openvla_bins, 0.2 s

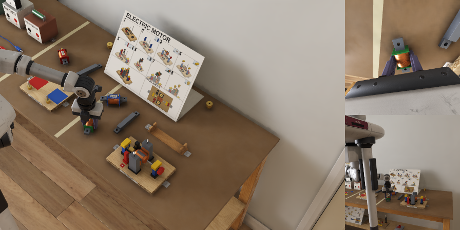R -330 37 1828, -5 63 78, 98 18 -9, 35. Base. Camera 2277, 5 -63 -77

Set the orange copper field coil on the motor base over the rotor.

128 124 123 128 128 128 0 128 128 128
